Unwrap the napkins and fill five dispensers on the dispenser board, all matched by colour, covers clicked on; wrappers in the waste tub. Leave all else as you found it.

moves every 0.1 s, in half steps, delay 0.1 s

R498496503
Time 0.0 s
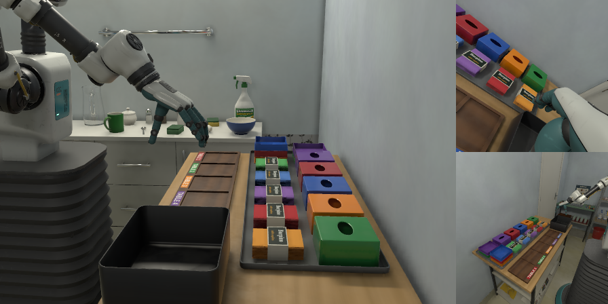C515 R470556484500600500599500489096t515488623i521606624m504606625r487607622l472604602e377466471

R498492503
R498480503e496488495
R496464502499500497500e494474491
R496448499e492460494
R493436500499500497500e486452503
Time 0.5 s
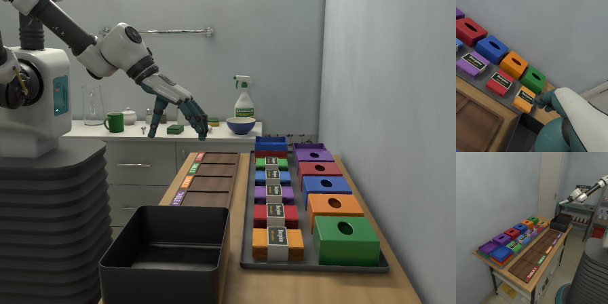C515 R470551484501600500599499489096t515488623i521606624m504606625r487607622l472604602e376463471

R493432503499500497500e482450505
R494434506499500497500e483452501
R492440504499500497500e484456494
R493440503499500497500e484456494
R493442503499500497500e484458494
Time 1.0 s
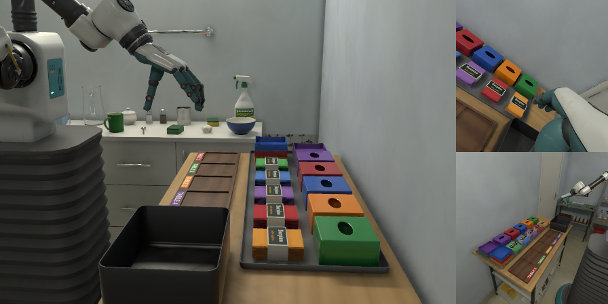C515 R469535484504600500599496489096t515488623i521606624m504606625r487607622l472604602e373450473

R495444504499500497500e487458494
R495444504499500497500e489458495
R495446504e490458493
R496450502e493462488
R498464503e498472482
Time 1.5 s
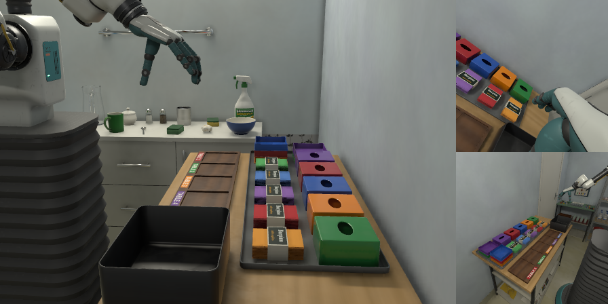C515 R467521484506600500599494489096t515488623i521606624m504606625r487607622l472604602e370438473

hold
R501496503500500500500
hold
hold
hold
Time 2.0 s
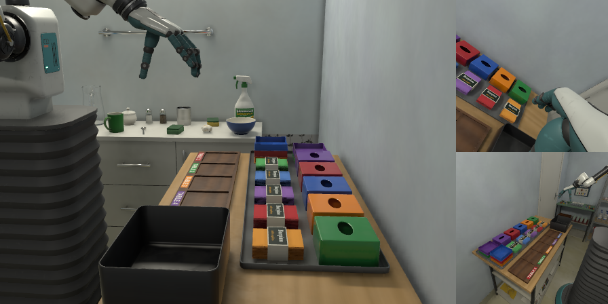C515 R467518484506600500599494489096t515488623i521606624m504606625r487607622l472604602e370433472

hold
hold
R500494500
R499494497499500497500
R501492496
R503492492501498496500
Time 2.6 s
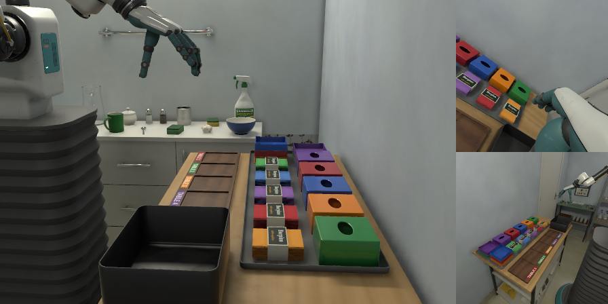C515 R468518484507600500599493489096t515488623i521606624m504606625r487607622l472604602e369434471

R504492491501498496500
R504492486500500493500
R504490483500500493500
R503488481500498493500
R504490479500498493500
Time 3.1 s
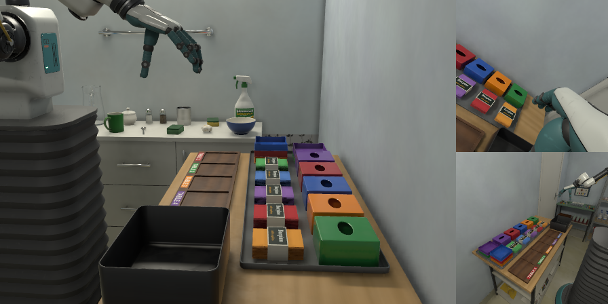C515 R469517480511599500599489490096t515488623i521606624m504606625r487607622l472604602e367438465

R505490474501500491500
R506492473501500491500
R506492470499500490500
R505494467499502490500
R505494465501502488500
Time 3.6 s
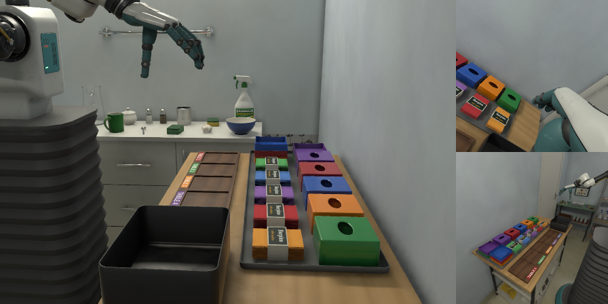C515 R470515473519598501598481490096t515488623i521606624m504606625r487607622l472604602e362448455

R506498463499502487500
R505500460499502487500
R505504460501504488500
R505506457501504488500
R505512457501506488500
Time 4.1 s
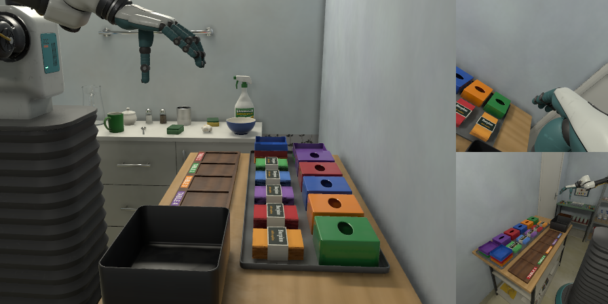C515 R472515462529596501595471488096t515488623i521606624m504606625r487607622l472604602e357464444

R503514459501506488500
R503520459501508488500
R503524459501510488500
R502530461499510490500
R503534463501510491500
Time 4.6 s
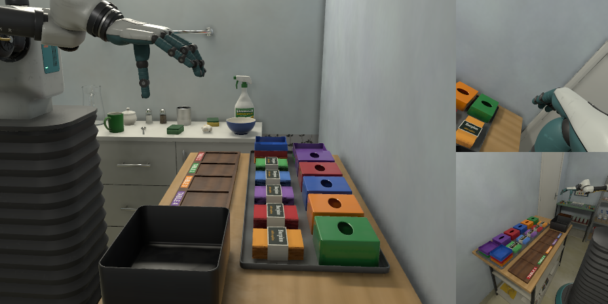C515 R473520450539592499590461482096t515488623i521606624m504606625r487607622l472604602e353488436

R503540466503510492500
R505542472502512494500
R504548476502512494500e504606515
R503552481502512497500
R506556487505510496500
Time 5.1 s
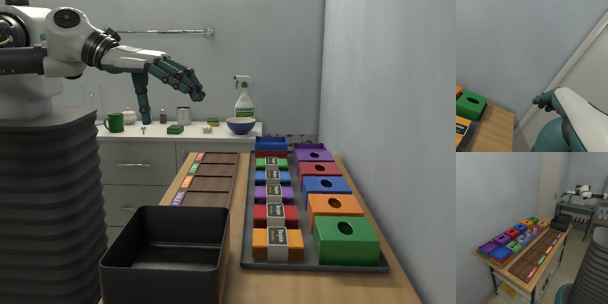C515 R473531441545589496585456473096t515488623i521606624m504606625r487607622l472604602e352514436

R506558492504512498500
R506562499504512501500
R506562506506512502500
R506560509505510503500
R507558512504512505500
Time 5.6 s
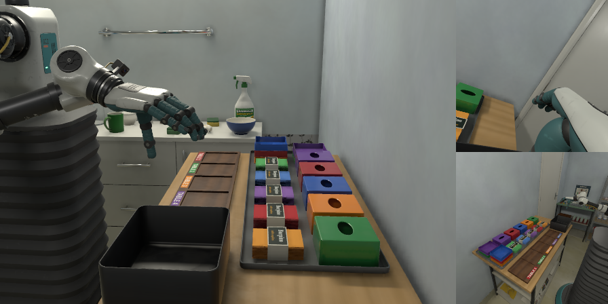C515 R475547439545589496582457462096t515488623i521606624m504606625r487607622l472604602e357543447

R509556511503512507500
R511552512502514508500
R511546512502514511500
R512542515501516513500
R512538518502514516500
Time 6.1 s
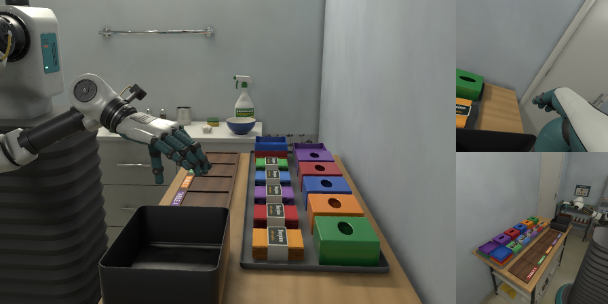C515 R477562441539592494579463452096t515488623i521606624m504606625r487607622l472604602e366561463

R514534526502512516500
R514528533503510517500
R513526538502508518500
R513520542502506518500
R512516547503504517500
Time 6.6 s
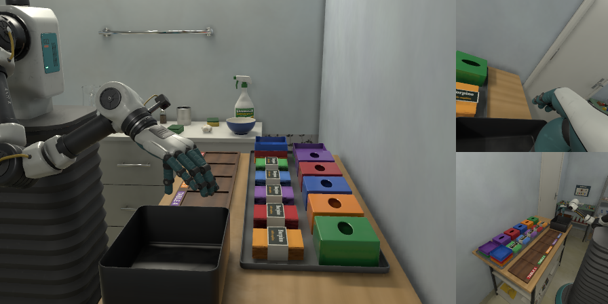C515 R480572447525597493578476443096t515488623i521606624m504606625r487607622l472604602e380569480

R511512548504502515500
R509510547504502515500
R509506547504500515500
R508502546504500512500
R507500543502500511500
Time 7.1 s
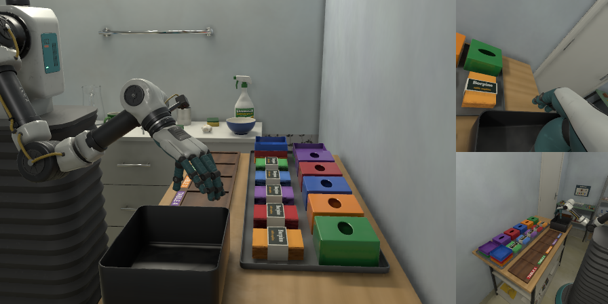C515 R483576459510599497580490440096t515488623i521606624m504606625r487607622l472604602e392570495

R505498539502498511500
R504496534503498509500
R502496530503498507500
R500496524501498506500
R502496518
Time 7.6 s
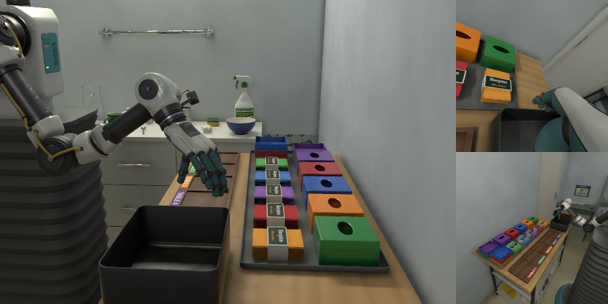C515 R484576468502600499581498441096t515488623i521606624m504606625r487607622l472604602e398569503

R499496512501500503500
R498496506
hold
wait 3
R498494503
R497492505
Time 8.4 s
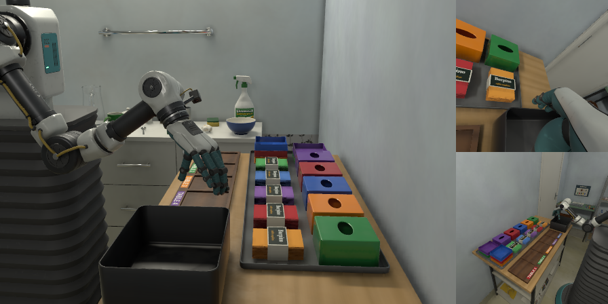C515 R485576471500600500581500441096t515488623i521606624m504606625r487607622l472604602e399568505

hold
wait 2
Rt500499500i500502500
R499496502t500493497i500508496m500504498r500502499
Rt500485492i500512493m500513492r500509495l500505497
Rt501481488i500520487m500516489r500517490l499509494
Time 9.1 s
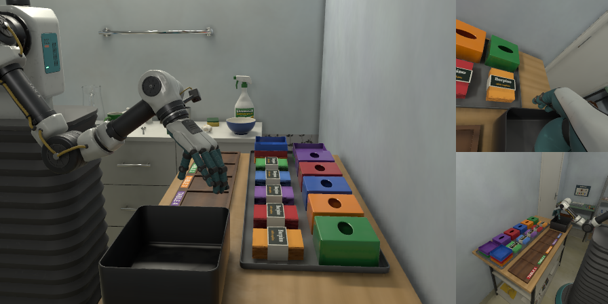C515 R484576471500600500581500441096t515486623i521607624m504607625r487607621l472604602e400568506

Rt499483487i500519485m500516488r500518487l498516486
Rt499490490i500513489m500511491r500511491l498516484
Rt500495494i500506493m500508493r500507493
Rr500505495
hold
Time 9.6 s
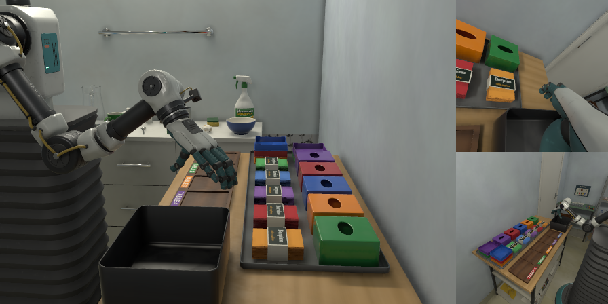C515 R485576471500600500581500441096t515464607i521629608m504628610r487627608l471621588e400568506

Rm500501500l499503496 B501502502
Rr500501500l499503496 B504508507
B508518516
B512528525
B516537533
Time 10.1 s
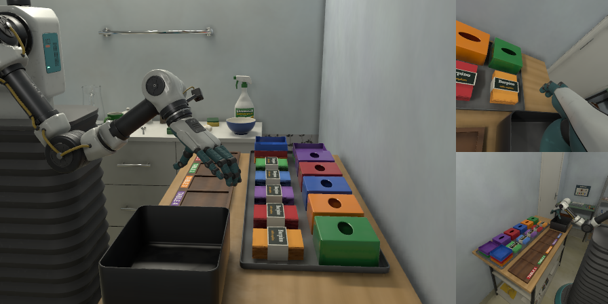C515 R487576476500600500582500443096t515464606i521629607m504631608r487631604l470623586e403568510

B519545539
B522553546
B524558551
B526562555
B526564557
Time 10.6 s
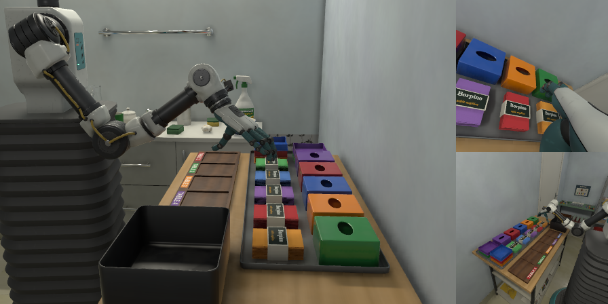C515 R512576520500600500590500456096t515464606i521629607m504631608r487631605l470623586e422568541

B526567559
B526567559
B526564556
B525560553
B523555549
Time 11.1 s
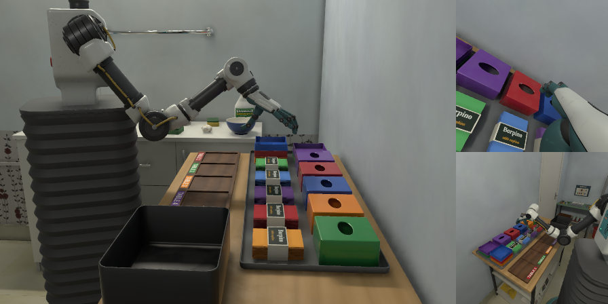C515 R533576587500600500597500475096t515464606i521629607m504631608r487631605l470623586e441568587

B520550544
B518543539
B515535531
B511525522
B507515513
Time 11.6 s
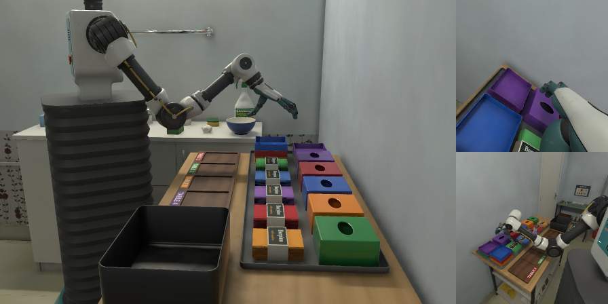C515 R539576637500600499600500490096t515464606i521629607m504631608r487631605l470623586e449569623

B503506506
hold
hold
hold
hold
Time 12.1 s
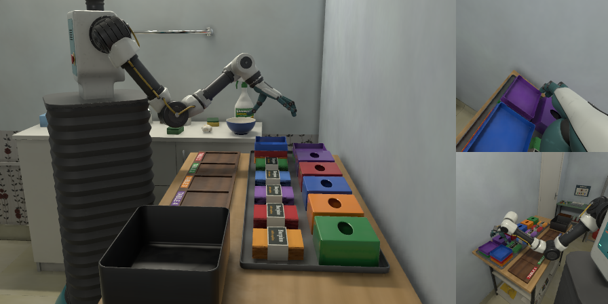C515 R540576644500600500600500493096t515464606i521629607m504631608r487631605l470623586e449569629

hold
hold
hold
hold
R497522501t500504505i500495505m500495505r500494505l501496504
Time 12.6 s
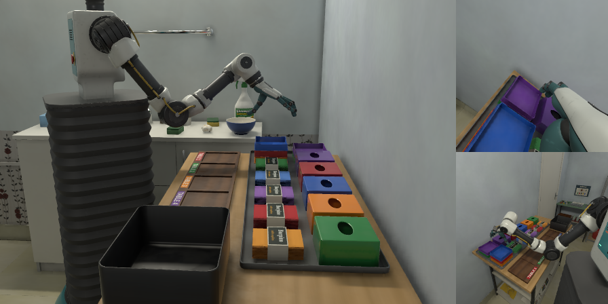C515 R540576645500600500600500493096t515464606i521629607m504631608r487631605l470623586e449568630

R498550506
R497572508t500504504m500494505r500494505
R497574508t500503503i500496503m500496503r500497503
R498564503i500499501m500499501
R499550502t500504502i500496502m500497501
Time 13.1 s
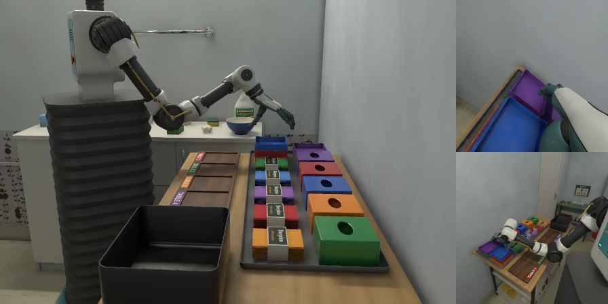C515 R540589646499600500600501493096t515468611i521624612m504624614r487624610l472616593e445572629

R497540501t499500500i500499501m500499500
R496534502t500502501i500498502m500498501
R497518501t500507504i500496502m500497501
R497506501t500500499i500500499m500501500
Rt500498499i500502499
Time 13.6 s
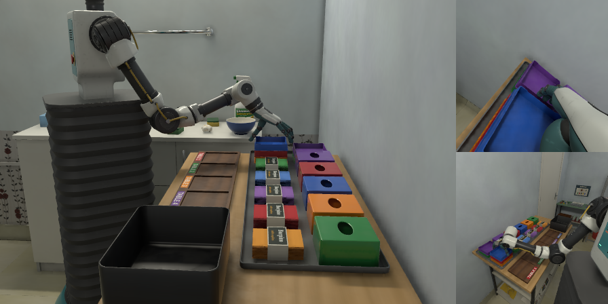C515 R540600646500600500600500493096t515473614i521620615m504621615r487624611l472616593e441573628

hold
Rt500502501i500496503m500494504r500493505l500494505
Rt500510506i500487508m500487508r500487509l500488509
Rt500512507i500487508m500488508r500486508l500489508
Rt500510506i500489507m500488506r500486506l500493505
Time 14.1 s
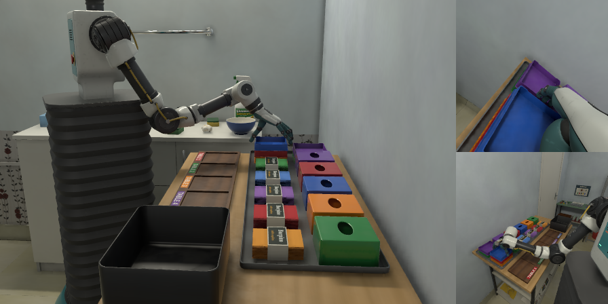C515 R540600646500600500600500493096t515475615i521617617m504617619r487618616l472609599e441574628

Rt500504502i500499500m500500499r500496502l499503498
Rt500501499i500498500m500502498r500501500
Rt499507501i500495500m500502498r500501500
Rt499509502i500493501m500498500r500499500
R496494499m500497501r500496501
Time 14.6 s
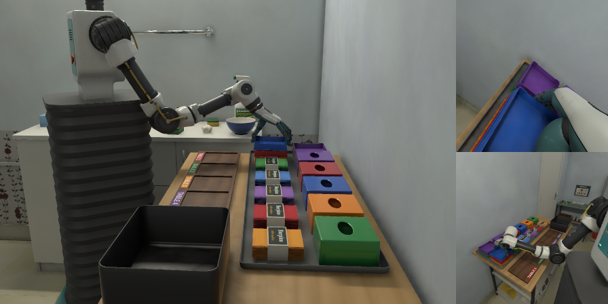C515 R540600646500600500600500493096t516479618i521613621m504612621r487610620l472606601e441574628

R497468491t499510503i500490504m500493503r500495502l501497502
R495446475
R491450441t498508503
R485472408t497508502i500489504r501494502
R482488387500502500500
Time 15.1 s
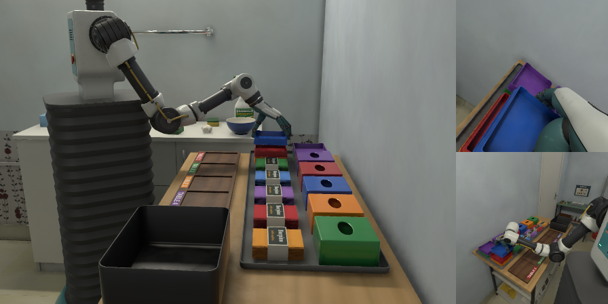C515 R539593640500600500600500493096t517482620i521613621m504611623r487610620l472604603e443573622

R483494385
R484498388
R483496390
R483496390
R481496391t496509502m501495501r500494502
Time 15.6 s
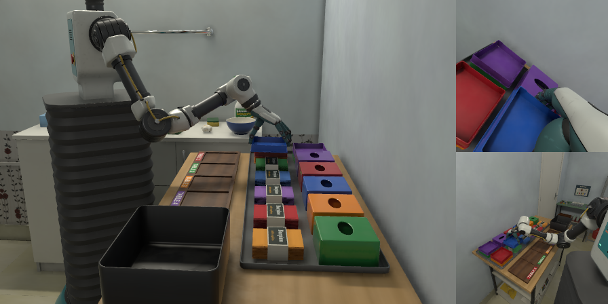C515 R535592611500600500600500492096t516482620i521612621m504610623r487610621l472603603e438570587

R485496408
R489494430
R496494463
R498496489r501493502
hold
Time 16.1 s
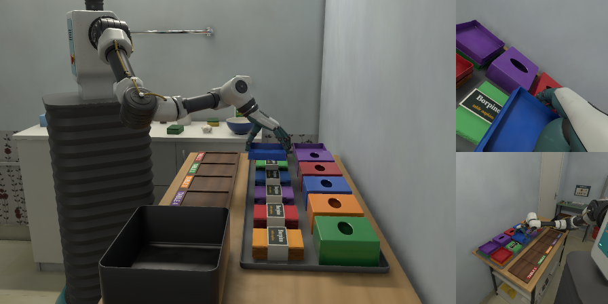C515 R531592589500600500600500492096t515482620i521612621m504611623r487610621l472603603e434550557

hold
hold
hold
hold
R501498503
hold
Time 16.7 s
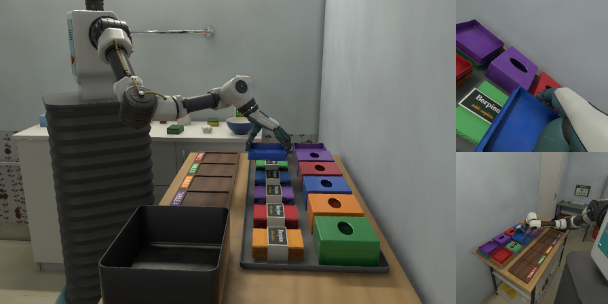C515 R531592589500600500600500492096t515482620i521612621m504611623r488610621l472603603e434549557

hold
R499496502501500498500
hold
R499498502500500500500t497508502i500490503m500495501r500492502 B499499500
R499498502 B496497500
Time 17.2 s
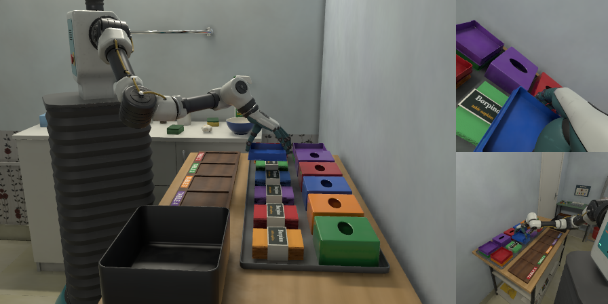C515 R532592590501600501600499492096t515482620i521612621m504611623r488610621l472603603e433549556

B492495500
B487492500
B482489500
B477485500
B474483499
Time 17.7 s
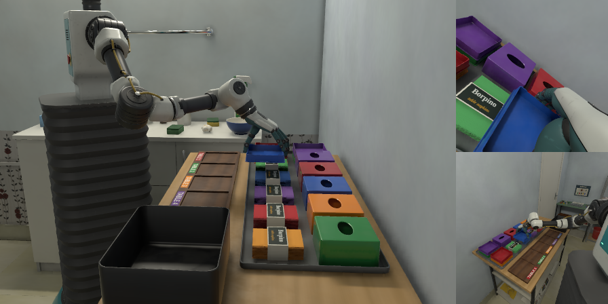C515 R529592585500600500600500492096t515481620i521611621m504610623r487610621l472603603e430549552

B470481499
B467479499
B464477500
B462476500
B460474500
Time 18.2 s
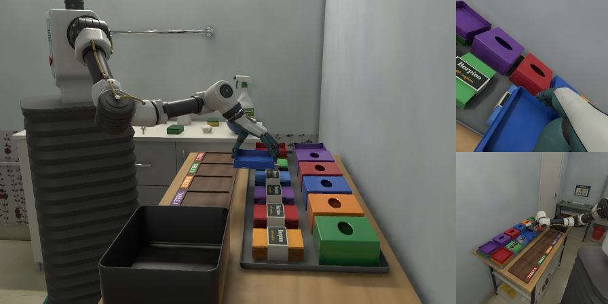C515 R519592568500600500600500491096t515481620i521611621m504610623r487610621l472603603e420550536

B458473499
B458472499
B457472499
B457472500
R499496502 B457473499
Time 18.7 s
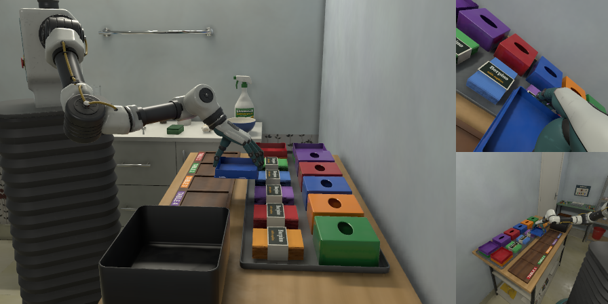C515 R505592546500600500600500491096t515481620i521611621m504610623r487610621l472603603e407550514

B458473499
B460474499
B462476500
B464477500
B467479500
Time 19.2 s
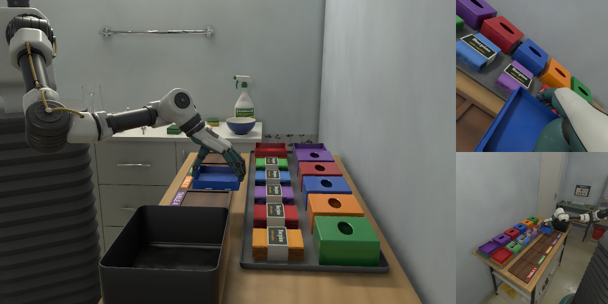C515 R491592524500600501600500491096t515481620i521611621m504610623r487610621l472603603e393550493

B471481499
B475484499
B479486500
B483489500
B487492500
